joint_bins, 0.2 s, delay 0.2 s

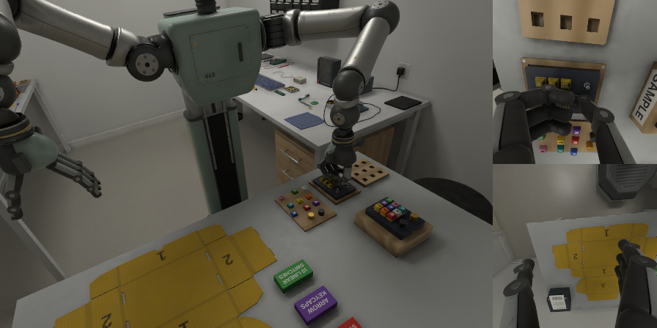R joints -7 126 -1 105 -71 32 22, 419 -525 263, 0 0 -100, 0 100 0, 126, tips 0 -75 145, 23 74 147, 0 74 147, -23 74 147. L joints 98 35 -117 106 -66 -1 -20, 501 181 35, 3 -1 -100, 100 2 3, 0, tips 0 -6 138, 23 -11 108, 0 -11 108, -23 -11 108. Torso joints 710. Base. Camera 998 -339 603, -76 33 -56, 46 88 -10

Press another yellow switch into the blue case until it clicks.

129 128 127 128 128 128 128 255 128 128 128 128 128 128 128 128 128 128 128 128 133 133 132 141 122 129 136 0 128 129 128 128 128 128 128 128 128 128 128 128 128 128 128 128
